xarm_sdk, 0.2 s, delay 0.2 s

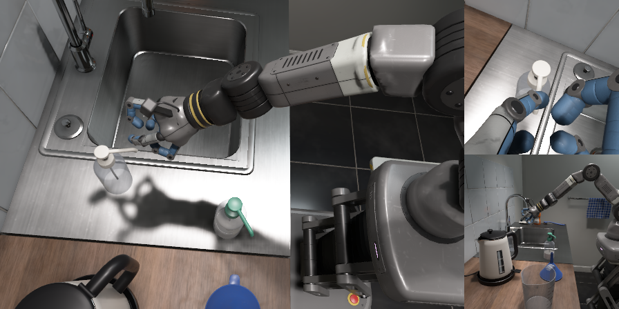R 612 -51 1124, 80 14 -58, -14 -90 -41, 6, tips 0 0 123, 19 0 91, 0 20 91, -19 0 91. Camera 477 227 1681, -6 -43 -90, -99 -6 10
arm.set_servo_cartesian([612.1, -50.9, 1123.7, -144.7, -45.0, -35.3])
arm.set_gripper_position(43)
arm.move_thumb(0.0, -0.2, 122.9)
arm.move_index(19.4, 0.0, 90.7)
arm.move_middle(0.0, 19.5, 90.9)
arm.move_ring(-19.0, 0.0, 90.7)

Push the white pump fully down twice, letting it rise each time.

arm.set_servo_cartesian([669.9, -43.9, 1098.0, -144.6, -45.2, -35.3])
arm.set_gripper_position(44)
arm.move_thumb(0.0, -0.4, 122.7)
arm.move_index(19.1, 0.0, 91.3)
arm.move_middle(0.0, 19.9, 91.3)
arm.move_ring(-19.2, 0.0, 91.3)
